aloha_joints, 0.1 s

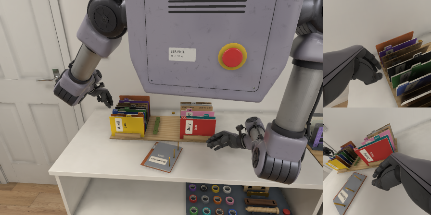R joints -12 -5 93 59 -59 -6, 352 -32 82, -19 86 -47, 98 13 -15, 4, tips 15 37 125, 21 57 125, 5 57 125, -12 57 122, -30 58 110. L joints 10 41 68 66 -48 -9, 504 537 143, 7 -33 -94, -98 -17 -1, 9, tips 15 -35 124, 22 -59 125, 5 -59 125, -11 -40 66, -27 -38 59. Torso joints 713. Base. Camera -479 -27 690, 86 23 -46, 25 -97 -2
[0.167, 0.721, 1.194, 1.155, -0.835, -0.150, 0.09, 0.015, -0.035, 0.124, 0.022, -0.059, 0.125, 0.005, -0.059, 0.125, -0.011, -0.040, 0.066, -0.027, -0.038, 0.059, -0.216, -0.084, 1.616, 1.025, -1.037, -0.102, 0.05, 0.015, 0.037, 0.125, 0.021, 0.057, 0.125, 0.005, 0.057, 0.125, -0.012, 0.057, 0.122, -0.030, 0.058, 0.110, 0.713, 0.000, 0.000, 0.000]

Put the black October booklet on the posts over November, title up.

[0.168, 0.714, 1.198, 1.150, -0.839, -0.154, 0.09, 0.015, -0.035, 0.124, 0.021, -0.059, 0.125, 0.005, -0.059, 0.125, -0.011, -0.040, 0.065, -0.027, -0.038, 0.059, -0.216, -0.083, 1.617, 1.025, -1.037, -0.102, 0.05, 0.015, 0.037, 0.125, 0.021, 0.057, 0.125, 0.005, 0.056, 0.125, -0.012, 0.057, 0.122, -0.031, 0.058, 0.110, 0.713, 0.000, 0.000, 0.000]
